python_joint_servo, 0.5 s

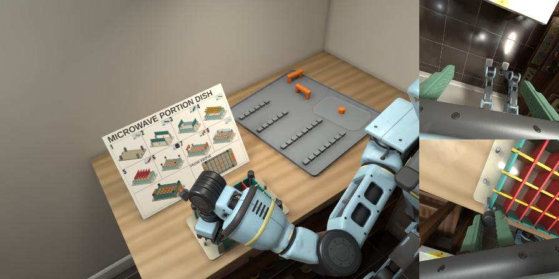R joints 108 -19 60 89 -76 -115 -5, 542 -409 98, 0 0 -100, -85 -52 0, 21. L joints 155 46 -90 117 -57 101 -106, 387 193 248, 0 0 -100, 0 -100 0, 110. Torso joints 357. Base. Camera 736 -4 905, -35 -62 -70, -80 59 -13
right.servo_j([1.885, -0.329, 1.044, 1.553, -1.333, -2.008, -0.091])
right.gripper.move(0.021)
left.servo_j([2.710, 0.811, -1.568, 2.040, -0.991, 1.763, -1.854])
left.gripper.move(0.110)
torso.move(0.357)
base.move(0.000, 0.000, 0.000)

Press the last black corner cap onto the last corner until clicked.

right.servo_j([1.864, -0.332, 1.054, 1.560, -1.317, -1.990, -0.090])
right.gripper.move(0.000)
